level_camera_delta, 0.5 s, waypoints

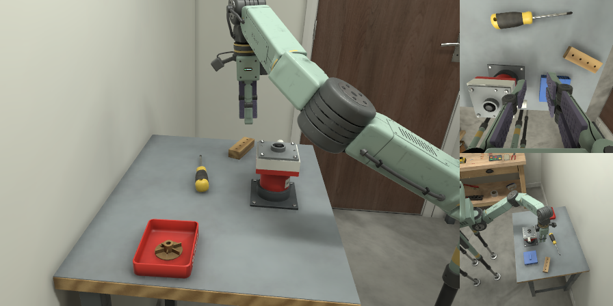R 58 305 871, 7 100 0, 2 0 100, 32. Base. Camera 473, 2 43 90, 100 -4 0

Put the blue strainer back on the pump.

R570520541503609504500
